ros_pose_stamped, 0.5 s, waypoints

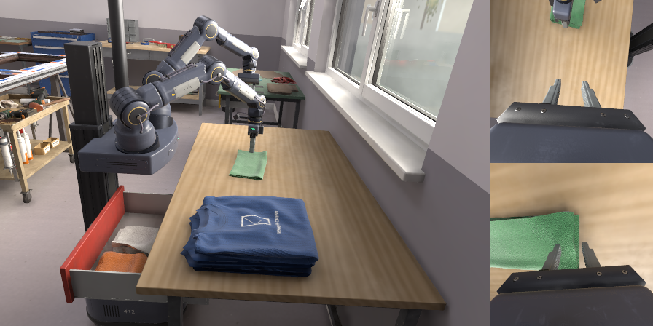R 515 137 827, -2 -14 -99, 12 98 -14, 41. L 486 397 1011, -1 -42 -91, -100 2 0, 40. Base. Camera 424 -1348 1421, 4 91 -41, 100 -1 7
right_pose: {position: {x: 0.5149, y: 0.1375, z: 0.8274}, orientation: {x: -0.061, y: -0.996, z: 0.069, w: 0.004}}
right_gripper: {position: 0.0411}
left_pose: {position: {x: 0.4859, y: 0.3970, z: 1.0112}, orientation: {x: 0.684, y: -0.697, z: 0.151, w: 0.153}}
left_gripper: {position: 0.0402}
base: {forward: 0.0000, left: 0.0000, turn_left: 0.000}

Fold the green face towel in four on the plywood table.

right_pose: {position: {x: 0.5152, y: 0.1363, z: 0.8174}, orientation: {x: -0.061, y: -0.996, z: 0.069, w: 0.004}}
base: {forward: 0.0001, left: 0.0000, turn_left: 0.000}
